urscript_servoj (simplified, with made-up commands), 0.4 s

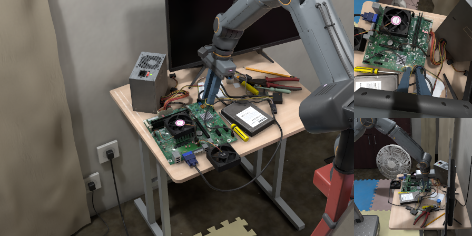R joints 1 42 95 21 43 73, 737 47 45, 2 26 -97, 100 1 2, 17. Torso joints 456. Camera -564 814 1312, 67 -33 -67, -48 -88 -4
servoj([0.0109, 0.7354, 1.6603, 0.3655, 0.7510, 1.2796])
rq_move(220)
set_torso([0.456])

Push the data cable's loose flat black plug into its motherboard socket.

servoj([0.0095, 0.7284, 1.6658, 0.3659, 0.7493, 1.2804])
